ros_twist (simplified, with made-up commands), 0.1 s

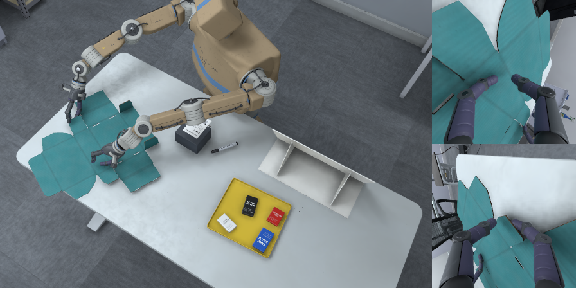R 721 -185 29, 54 39 -74, -61 -43 -67, 25, tips 0 -21 147, 0 21 147. L 717 73 28, 59 -32 -75, 65 -36 67, 23, tips 0 21 146, 0 -18 146. Base. Camera 850 1020 1602, -33 -41 -85, -83 55 5

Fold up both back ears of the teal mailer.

right_twist: {linear: {x: -0.003, y: 0.028, z: 0.050}, angular: {x: 0.00, y: 0.00, z: 0.00}}
right_gripper: {position: 0.025}
right_thumb: {thumb_x: 0.000, thumb_y: 0.000, thumb_z: 0.000}
right_index: {index_x: 0.000, index_y: 0.000, index_z: 0.000}
left_twist: {linear: {x: 0.000, y: 0.000, z: 0.000}, angular: {x: 0.00, y: 0.00, z: 0.00}}
left_gripper: {position: 0.029}
left_thumb: {thumb_x: 0.000, thumb_y: 0.000, thumb_z: 0.000}
left_index: {index_x: 0.000, index_y: -0.011, index_z: -0.004}
cmd_vel: {linear: {x: 0.000, y: 0.000}, angular: {z: 0.00}}
